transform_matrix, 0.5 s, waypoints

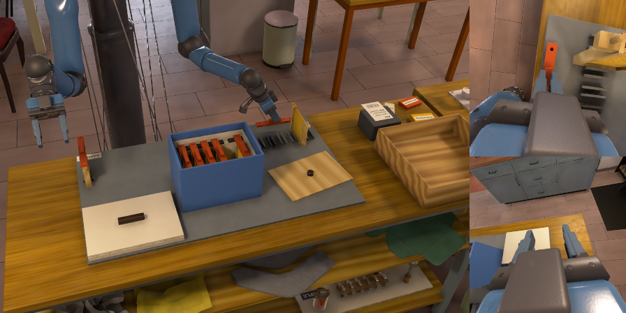R 546 -430 330, 82 -19 -54, -22 -98 0, 58. L 462 406 40, 14 48 -87, 96 -28 0, 11. Base. Camera 1709 -607 1200, -63 42 -65, 54 84 2
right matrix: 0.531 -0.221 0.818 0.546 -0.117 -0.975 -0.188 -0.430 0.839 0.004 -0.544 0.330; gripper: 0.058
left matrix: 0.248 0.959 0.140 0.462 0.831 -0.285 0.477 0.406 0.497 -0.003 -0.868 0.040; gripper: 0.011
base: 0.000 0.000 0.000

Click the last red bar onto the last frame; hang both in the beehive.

right matrix: 0.532 -0.222 0.817 0.546 -0.118 -0.975 -0.189 -0.430 0.839 0.004 -0.545 0.330
left matrix: 0.665 0.645 0.377 0.431 0.558 -0.764 0.324 0.442 0.496 -0.005 -0.868 0.164; gripper: 0.000
